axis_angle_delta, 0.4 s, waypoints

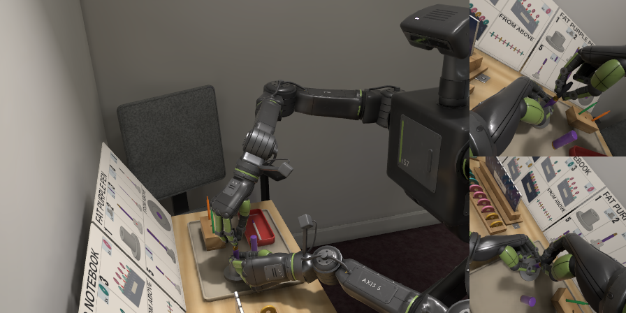R 556 7 107, 0 1 -100, 88 48 1, 2, tips 15 39 123, 24 56 125, 6 56 125, -10 43 56, -22 42 51. L 552 10 56, 33 -90 -27, -94 -34 -1, 0, tips 15 -41 122, 15 -62 125, 7 -45 63, -10 -43 56, -22 -42 51. Base. Camera 721 919 723, -17 -90 -41, -97 22 -7

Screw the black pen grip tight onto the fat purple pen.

right position: 0.1 0.1 -0.6; rotation: -0.01 0.01 -1.00 48.7; gripper: 0.0; thumb: 0.2 1.3 -0.4; index: -0.2 -0.6 -0.2; middle: 0.0 -0.6 -0.3; ring: 0.0 -0.1 0.0; little: 0.1 -0.1 0.1
left position: 0.0 0.1 0.0; rotation: -0.31 0.18 0.93 0.1; thumb: 0.7 -3.6 -2.2; index: 1.3 5.0 -3.6; middle: 0.0 0.0 0.0; ring: 0.0 0.0 0.0; little: 0.0 0.0 0.0
base: 0.0 0.0 0.0
